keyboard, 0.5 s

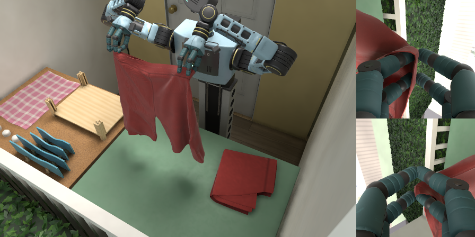R -300 668 1003, -42 57 -71, 29 82 49, 0, tips 19 -3 131, 19 6 132, -19 8 130, -19 -7 129. L -14 668 833, -42 58 -70, -29 -82 -50, 0, tips 19 8 129, 19 -6 129, -19 -7 129, -19 7 129. Base. Camera 1282, -4 74 67, 100 6 0

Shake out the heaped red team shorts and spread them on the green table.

-
